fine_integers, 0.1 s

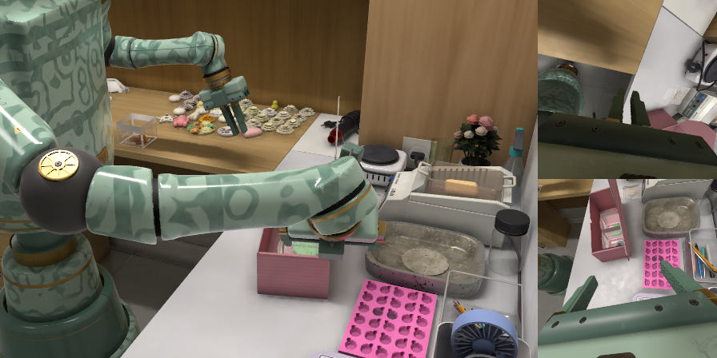R 577 -195 214, -3 67 -74, 100 3 -1, 110. L 329 402 122, 37 -6 -93, 92 -12 37, 13. Camera 586 -891 684, -12 87 -47, 99 14 0
57703,-19536,21377,-17643,-18146,-6679,11000,32915,40183,12195,21241,18609,3450,1265

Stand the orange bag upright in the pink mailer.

57700,-19559,21390,-17643,-18157,-6675,11000,28539,42801,11754,21333,18466,3497,1265
